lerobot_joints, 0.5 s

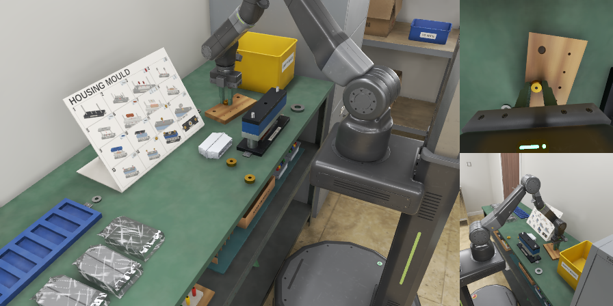R joints 10 56 78 1 46 -100, 594 -160 32, 0 1 -100, -100 0 0, 22. Torso joints 519. Base. Camera -60 1014 761, 39 -71 -59, -88 -47 -2
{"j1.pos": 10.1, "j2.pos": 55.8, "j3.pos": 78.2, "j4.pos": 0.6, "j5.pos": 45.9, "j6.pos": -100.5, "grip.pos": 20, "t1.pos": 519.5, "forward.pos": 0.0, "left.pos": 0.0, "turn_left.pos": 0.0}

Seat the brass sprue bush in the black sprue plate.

{"j1.pos": 9.8, "j2.pos": 53.0, "j3.pos": 79.4, "j4.pos": 0.5, "j5.pos": 47.5, "j6.pos": -100.2, "grip.pos": 0, "t1.pos": 519.6, "forward.pos": 0.0, "left.pos": 0.0, "turn_left.pos": 0.0}
